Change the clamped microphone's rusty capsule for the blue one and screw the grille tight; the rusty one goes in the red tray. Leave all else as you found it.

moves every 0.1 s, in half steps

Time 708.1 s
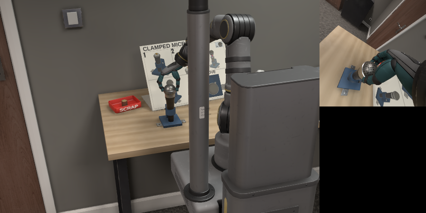C524 R502631592500600499404501528044t513511605i519567605m503567605e554558521

R502500502502632500500t504534490i498479495m500487497
R502500500502618500500
R502500500502604500500
R500500500500592500500t502532491
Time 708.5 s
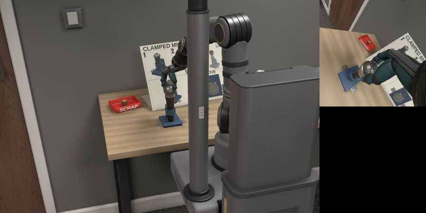C524 R503631592500600499446500584044t514511605i517568605m503567606e548554506

R500500500500586500500
R500500500500586498500
R500500500500586498500
R502500500499592496500
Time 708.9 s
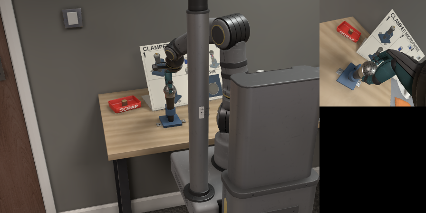C524 R502631592499600499495501600044t514512605i517569605m503568605e545555504

R502498500502600498500e539510593
R502498502502610498500
R500498502504622499500t500532490i500476495m501485496
R500498502502612498500
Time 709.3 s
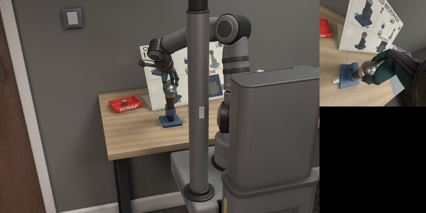C524 R502631592498600500559501581044t514512605i518568605m503568605e550558522

R502500502501576496500
hold
hold
R502498500
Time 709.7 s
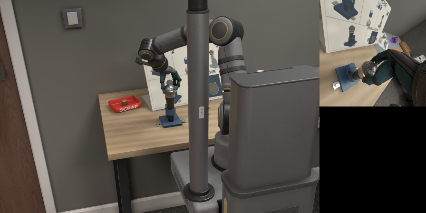C524 R502631592500600500576500565044t512511604i519568605m503568605e547562531

hold
R502498500500506500500
R502498500500520500500
R502498500500534500500
R502498500500542500500
